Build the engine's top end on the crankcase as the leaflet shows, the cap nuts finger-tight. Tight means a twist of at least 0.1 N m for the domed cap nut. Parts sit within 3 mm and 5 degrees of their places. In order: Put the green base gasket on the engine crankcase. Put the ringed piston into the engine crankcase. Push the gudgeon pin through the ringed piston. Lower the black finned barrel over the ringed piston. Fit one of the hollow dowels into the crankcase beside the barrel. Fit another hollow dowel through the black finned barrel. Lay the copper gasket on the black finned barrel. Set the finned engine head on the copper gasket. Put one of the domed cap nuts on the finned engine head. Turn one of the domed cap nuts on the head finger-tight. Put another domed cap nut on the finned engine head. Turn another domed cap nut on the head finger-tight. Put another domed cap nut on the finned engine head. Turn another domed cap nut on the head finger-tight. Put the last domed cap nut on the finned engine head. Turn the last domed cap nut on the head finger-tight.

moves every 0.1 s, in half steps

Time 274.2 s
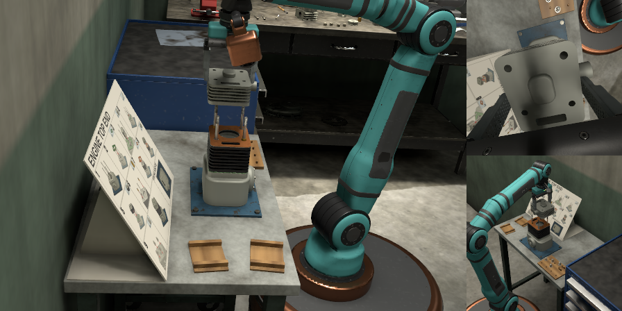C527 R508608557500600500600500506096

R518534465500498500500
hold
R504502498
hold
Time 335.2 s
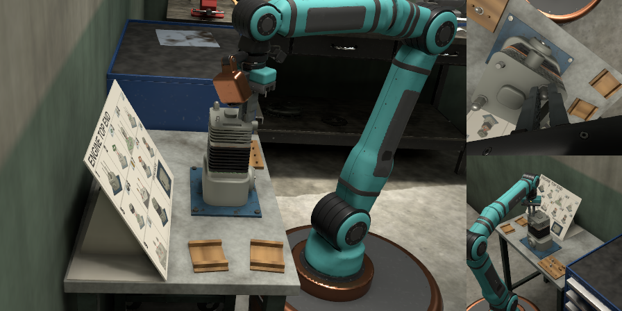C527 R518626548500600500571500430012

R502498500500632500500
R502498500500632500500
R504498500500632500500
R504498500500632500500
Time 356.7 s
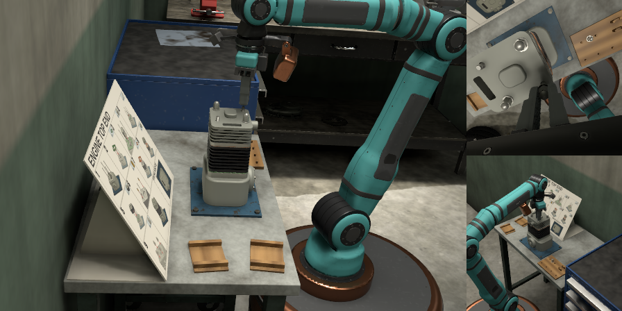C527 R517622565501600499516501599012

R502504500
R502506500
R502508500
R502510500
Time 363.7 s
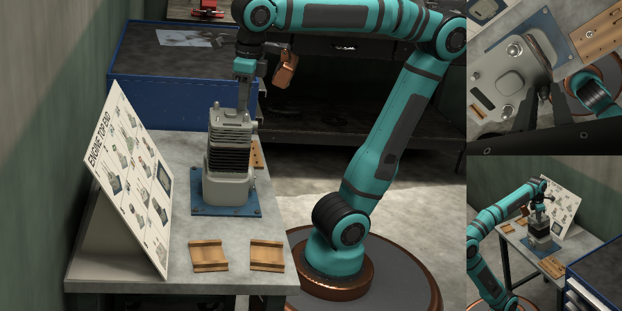C527 R517626564500600500523500597019

R502498500500476500481
hold
hold
hold
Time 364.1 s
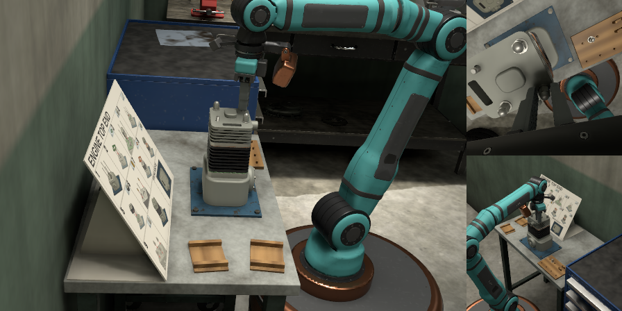C527 R517626564500600500516500599019

hold
hold
hold
hold
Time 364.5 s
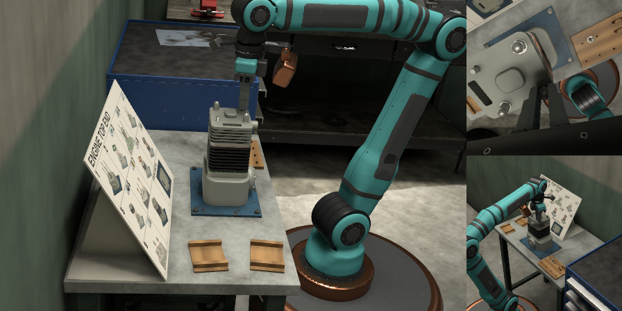C527 R517626565500600500516500599012

R502498500500524500500
R502498500500568500500
R502498500500608500500
R502498500500628500500
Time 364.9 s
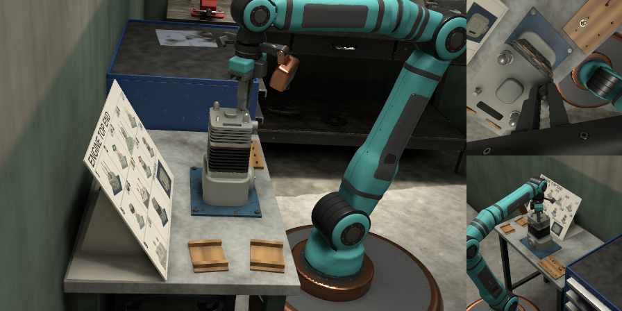C527 R517626565501600500557500582012

R502498500500632500500
R502498500500632500500
R502498500500632500500
R502498500500632500500
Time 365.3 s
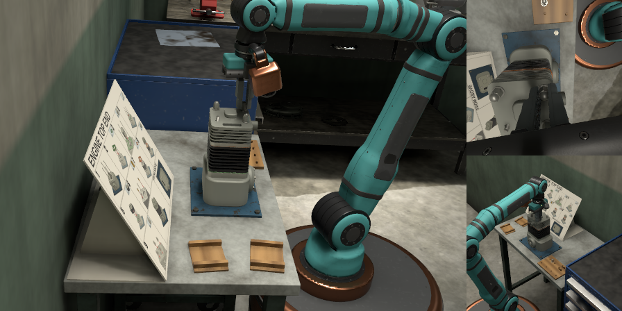C527 R517626565501600500599499513012

R502498500500632500500
R502498500500632500500
R502498500500630500500
R502498500502630500500
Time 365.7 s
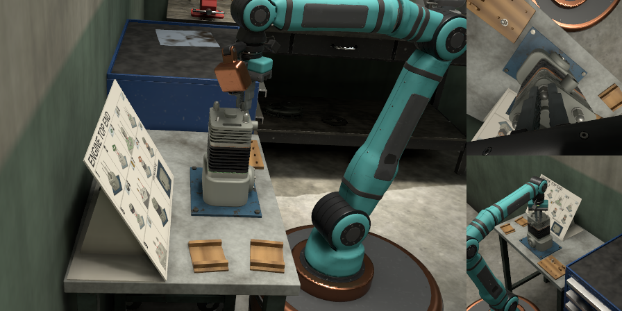C527 R517626565500600499576499435012

R502498500502632500500
R502498500500632500500
R502500500500632502500
R502500500500632500500
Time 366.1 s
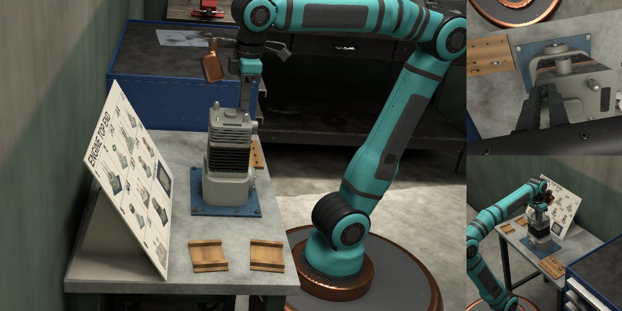C527 R517626565500600500504500400012

R502500500500632500500
R502500500500632500500
R502500500502632500500
R502500500502632500500
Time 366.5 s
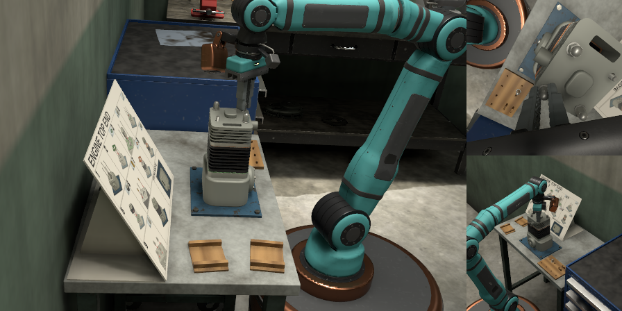C527 R517626565500600500428500430012

R502500500500632500500
R502500500500630500500
R502500500500630500500
R502500500500632500500
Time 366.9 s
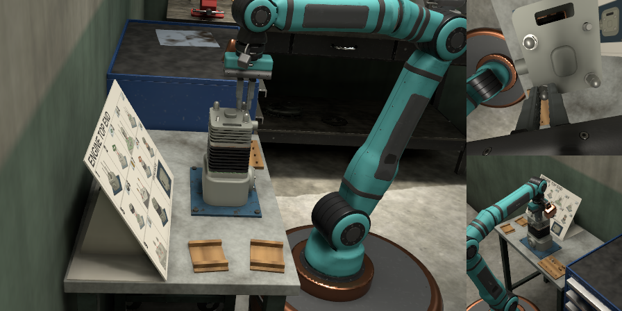C527 R517626564500600500400500505012

R502500500500632500500
R502500500500614500500
R502500500500572500500
hold
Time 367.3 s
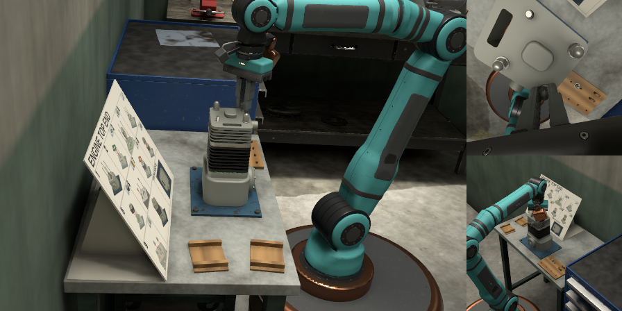C527 R517626565499600500422499563012

hold
hold
R502498500500488500510
R502498500500470500507
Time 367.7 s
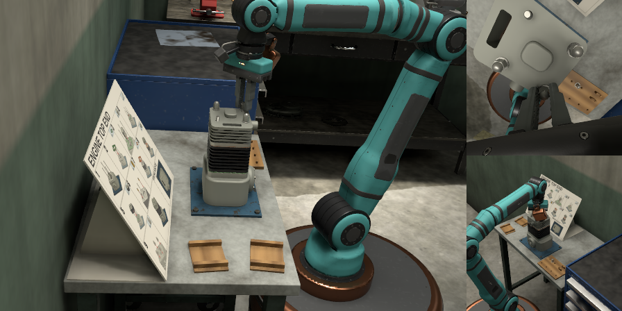C527 R517626564500600500420500561021

R502498500500432500500
R502498500500398500500
R502498500500378500500
R502498500500372500500
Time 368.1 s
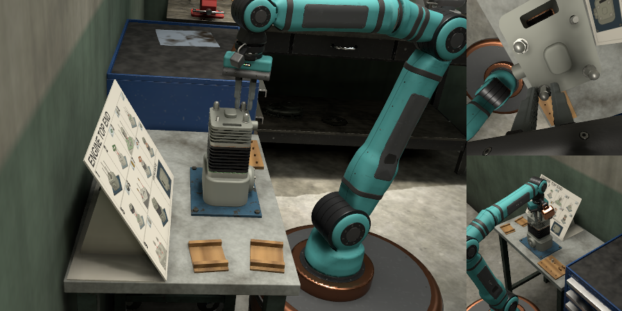C527 R517626564500600500400500503019

R502498500500372500500
R502498502500372500500
R502498502500374502500
R502498502500374502500
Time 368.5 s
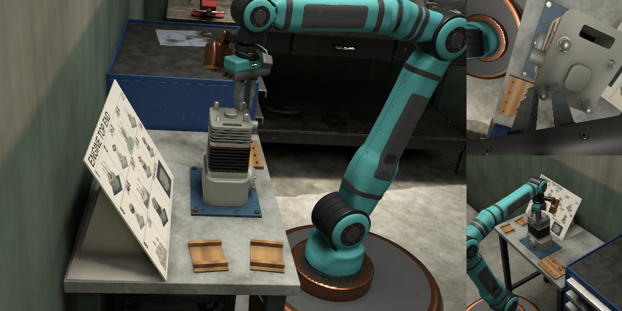C527 R517626565500600500428500430019

R502498500500374500500
R502498500500372500500
R502498500498368500500
R502498500498368500500
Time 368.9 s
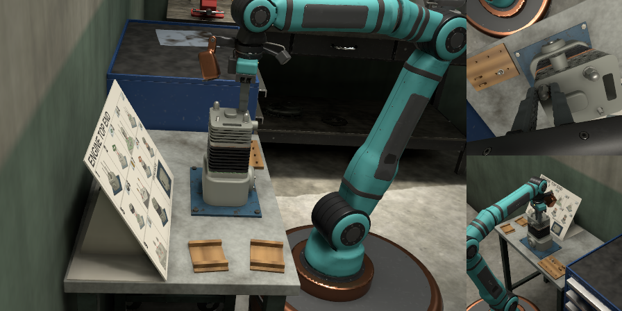C527 R517626564500600500502500400019

R502498500500368500500
R502498500500368500500
R502498502500366500500
R502498502500366500500
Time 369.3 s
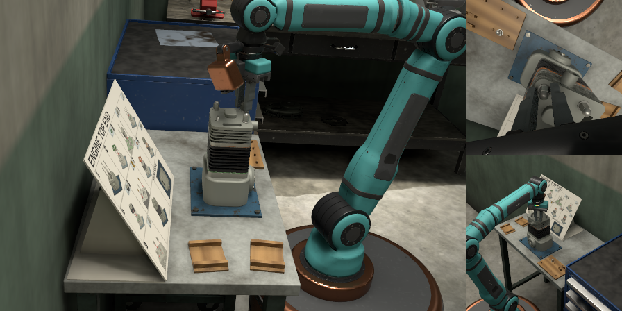C527 R517626564500600500576500435019

R502498500500368500500
R502498500500368500500
R502498500500368498500
R502498502500368498500
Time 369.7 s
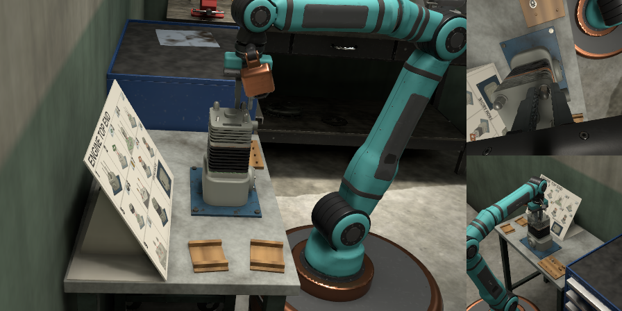C527 R517626564500600500599500512019

R502500500500368498500
R502498500500368500500
R502498500500368500500
R502498502500380500500
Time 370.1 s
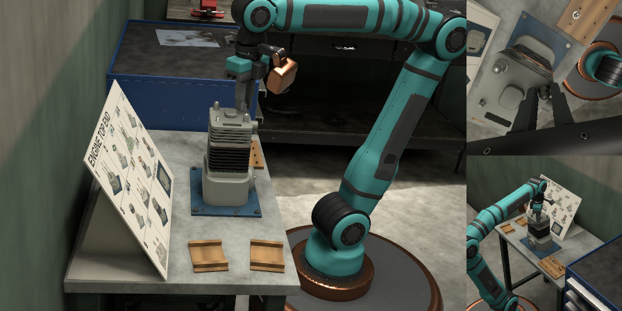C527 R517626564500600500558500582019

R502498502500398500500
R502498500500428500500
R502498500500456500481
R502498500500478500500
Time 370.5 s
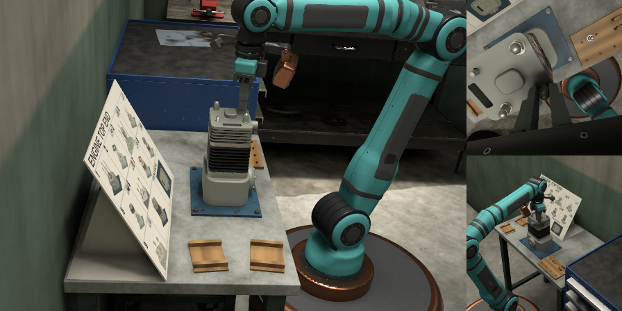C527 R517626565500600500518500598013

hold
hold
hold
R502498500500530500500
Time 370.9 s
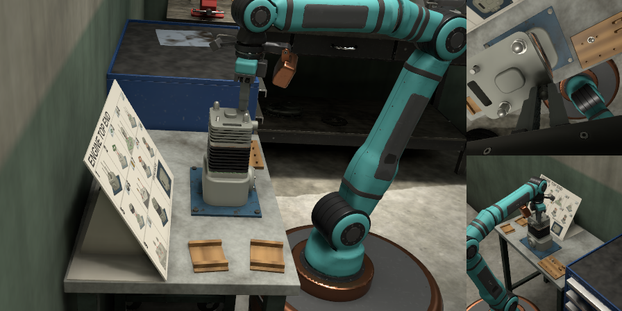C527 R517626565500600500516500599012

R502498500500574500500
R502498500500612500500
R502498500500628500500
R502498500500630500500
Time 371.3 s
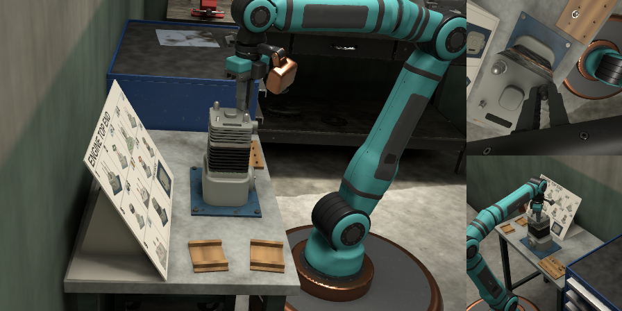C527 R517626565500600500575500567012

R502498500500632500500
R502498500500632500500
R502500500500632500500
R502500500500632500500
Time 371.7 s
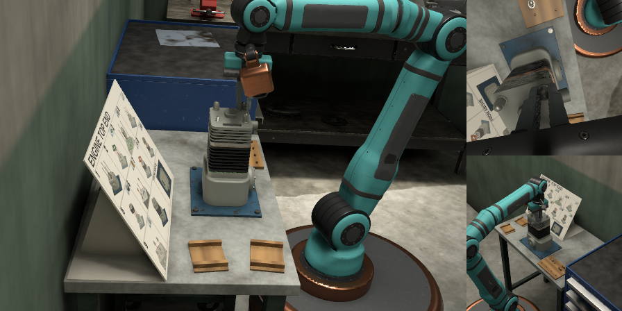C527 R517626565500600500599500490012

R502500500500632500500
R502500500500632500500
R502500500500632500500
R502500500500632500500
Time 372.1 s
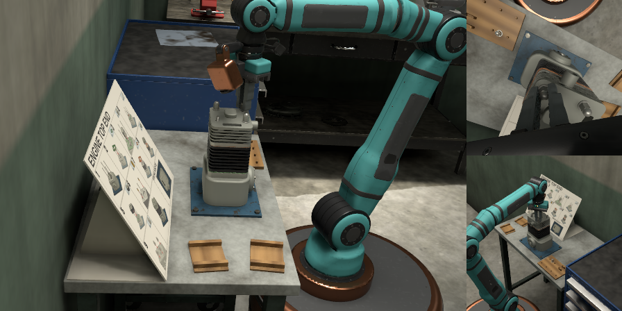C527 R517626565501600500559500419012

R502500500500632500500
R502500500500630500500
R502500500500630500500
R502500500500632500500
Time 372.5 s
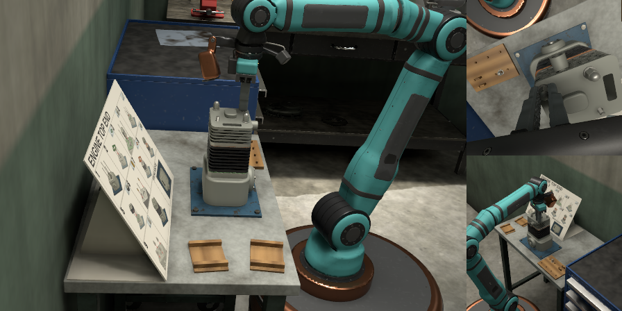C527 R517626565500600499481499402012

R502500500500632500500
R502500500500632500500
R502500500502632500500
R502500500502632500500
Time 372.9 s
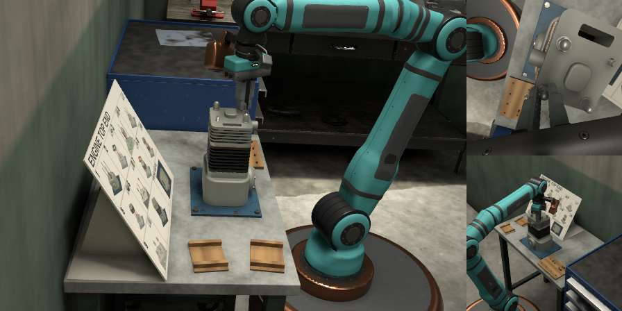C527 R517626565500600500414500448012

R502500500502632500500
R502500500500630500500
R502500500500632500500
R502500500500632500500
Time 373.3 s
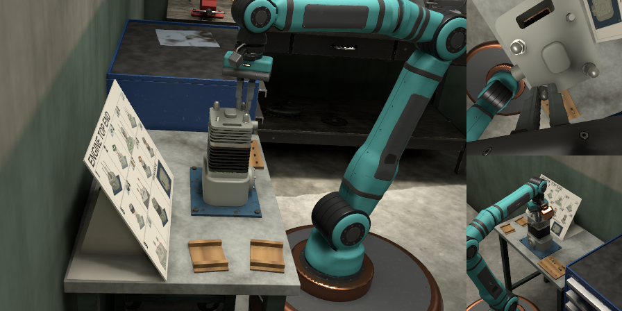C527 R517626565500600500404500528012

R502500500500610500500
R502500500500566500500
R502500500500526500500
hold
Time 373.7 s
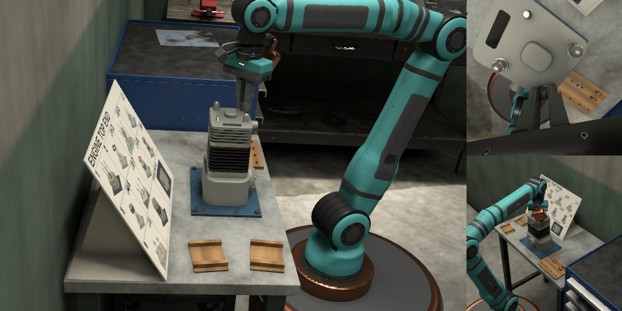C527 R517626565500600500423500563012

hold
R502500500500488500510
R502500500500470500507
R502498500500432500500
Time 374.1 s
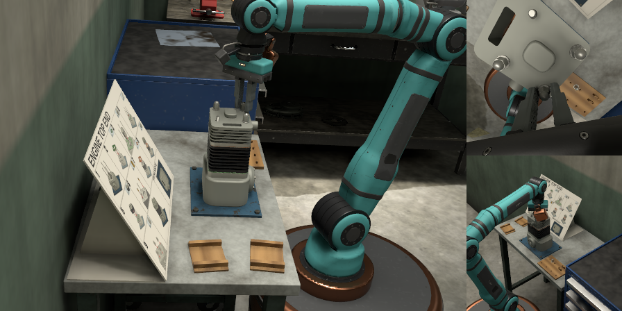C527 R517626564500600500416500555019

R502498500500398500500
R502498500500376500500
R502498500500372500500
R502498500500374500500
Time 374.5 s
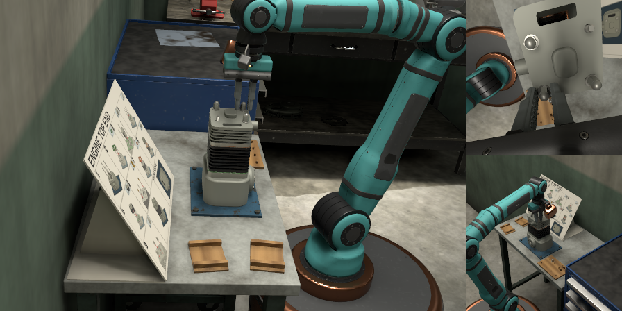C527 R517626564500600500402500483019

R502498500500374502500
R502498502500374502500
R502498502500374500500
R502498502500372500500
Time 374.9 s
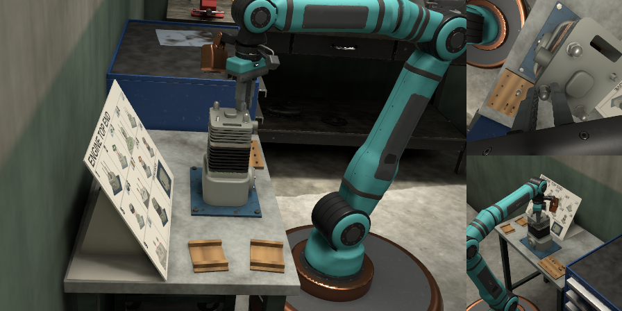C527 R517626565500600500443500418019

R502498500500370500500
R502498500498368500500
R502498500498368500500
R502498500498368500500
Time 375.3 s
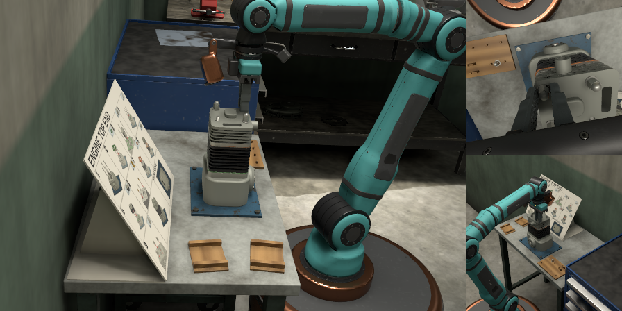C527 R517626564500600500523500403019

R502498500500368500500
R502498500500368500500
R502498500500368500500
R502498502500368500500
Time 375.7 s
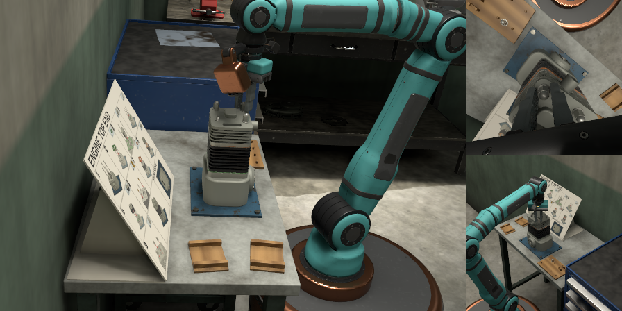C527 R517626564500600500587500451019

R502498502500368500500
R502498502500366500500
R502498500500366498500
R502498500500368498500
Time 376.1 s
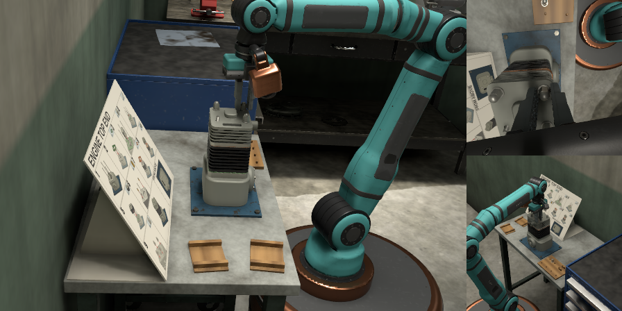C527 R517626565500600500594500533019

R502498500500368500500
R502498500500368500500
R502498500500380500500
R502498500500398500500
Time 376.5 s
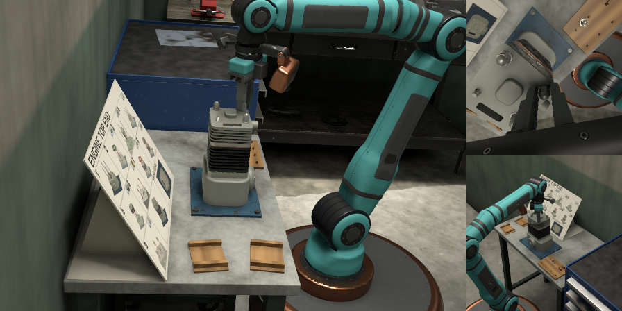C527 R517626564500600500543500590019

R502498500500428500500
R502498502500456500481
R502498500500478500500
hold
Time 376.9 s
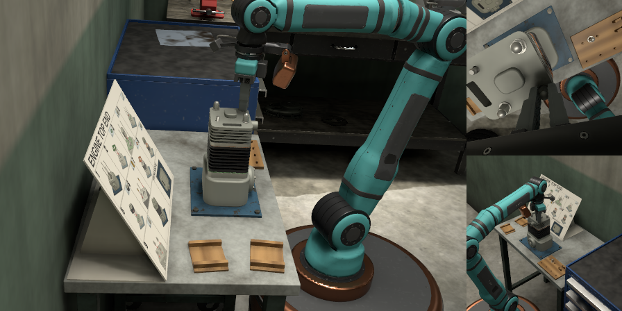C527 R517626565500600500516500599012

hold
hold
R500498500500530500500
R500498500500574500500
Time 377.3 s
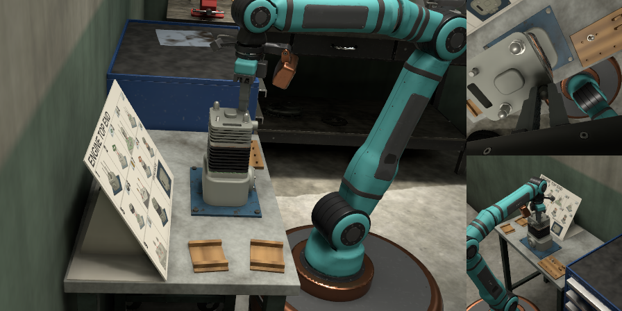C527 R517626565500600500525500597012

R500498500500612500500
R502498500500630500500
R502498500500634500500
R502498500500634500500
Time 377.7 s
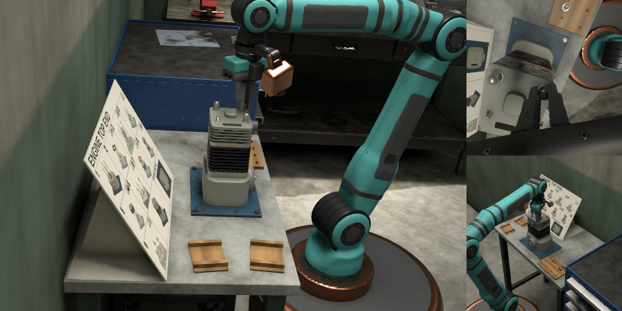C527 R517626564500600500587500549012

R502498500500632500500
R502498500500630500500
R502498500500630500500
R502498500500632500500
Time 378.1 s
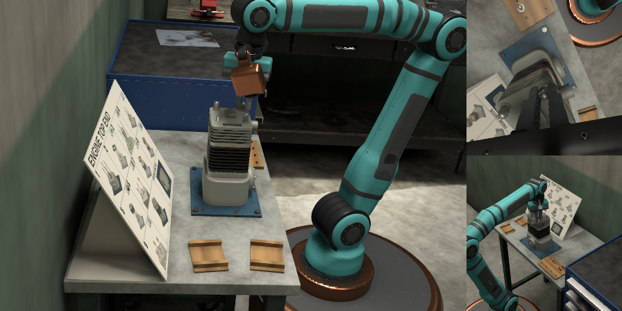C527 R517626564500600500595500470012

R502498500500632500500
R502498500500632500500
R502498500500632500500
R502498500500632500500
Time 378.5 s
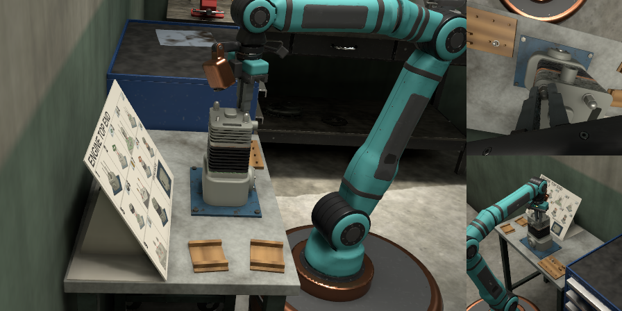C527 R517626564500600500541500409012

R502498500500632500500
R502498500500632500500
R502498500500632500500
R502498500500630500500
